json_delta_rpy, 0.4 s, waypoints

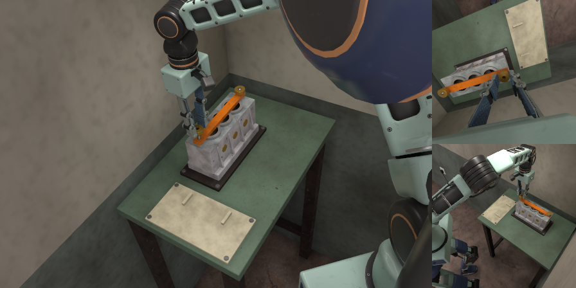R 536 254 992, 0 -1 -100, -65 76 -1, 29. Base. Camera -188 311 1643, 70 -9 -71, -23 -97 -10

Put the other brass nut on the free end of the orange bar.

{"arm": {"position": {"x": -0.5, "y": -0.5, "z": -4.3}, "grip": 0.11}}
